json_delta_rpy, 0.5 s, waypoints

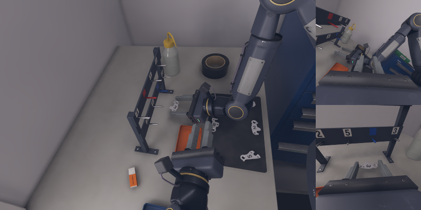R 548 -348 51, 89 -27 -36, -25 -96 10, 58. L 460 -167 196, -16 -99 -7, -84 10 54, 26. Camera 472 96 631, 20 -60 -78, -98 -12 -15

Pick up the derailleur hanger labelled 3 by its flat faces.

{"right": {"position": {"x": -25.0, "y": 23.7, "z": 31.6}, "rotation": {"roll": -15.3, "pitch": -5.3, "yaw": 24.5}, "grip": 0.47}, "left": {"position": {"x": -0.8, "y": -3.1, "z": -4.3}}}
